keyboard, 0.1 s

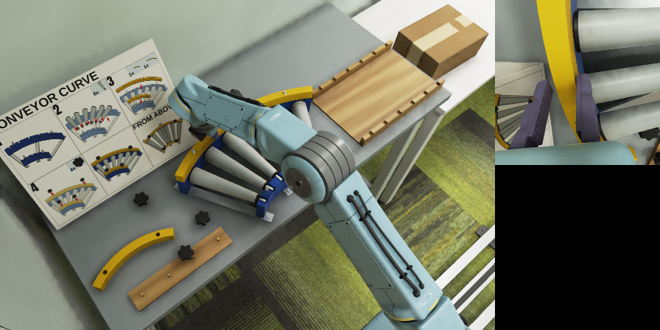R -85 899 630, 15 96 21, 78 2 -63, 27. Base. Camera 993, 0 86 52, 100 0 0

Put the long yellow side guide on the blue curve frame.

> z6
